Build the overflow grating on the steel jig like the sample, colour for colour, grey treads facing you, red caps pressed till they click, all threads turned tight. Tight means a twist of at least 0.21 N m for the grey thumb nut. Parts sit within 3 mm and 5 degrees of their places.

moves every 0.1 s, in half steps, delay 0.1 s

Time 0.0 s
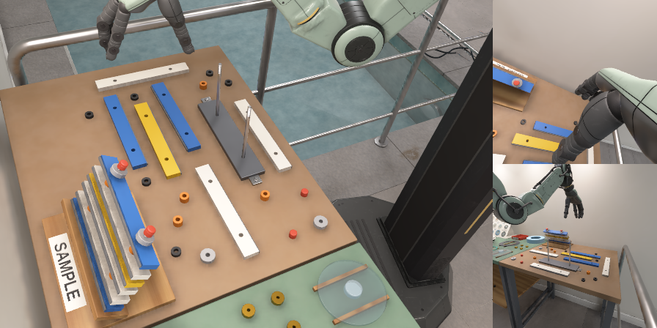C549 R468634430500600500402500480115t519487648i527625649m505626650r484626645e563630447

hold
E495491
E483471
E471452
E469449
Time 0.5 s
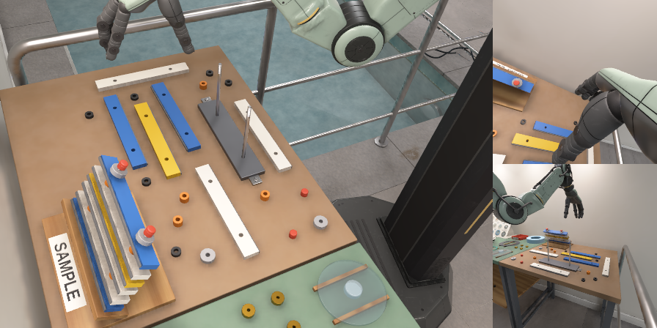C549 R468634430500600500402500480115t519487648i527625649m505626650r484626645e563630447

E478464
hold
hold
hold
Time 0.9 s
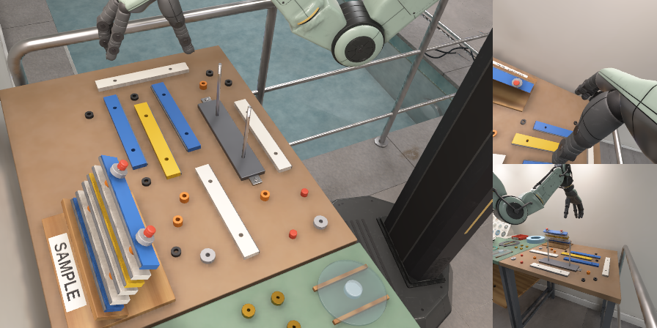C549 R468634430500600500402500480115t519487648i527625649m505626650r484626645e563630447

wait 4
Ri498500500m500490500r500497500
Ri496500500m500464493r500471500
Ri494500499m501438468r501436480
Ri494500499m502442451r502432450
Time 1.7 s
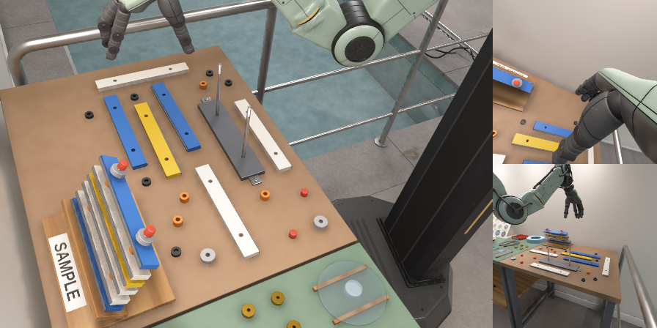C549 R468634430500600500402500480115t519487648i526625649m505619650r484623646e563630447

Rm504467451r503456442
Rm502489471r502486457
Rr501498482
Rm500499496r500500493
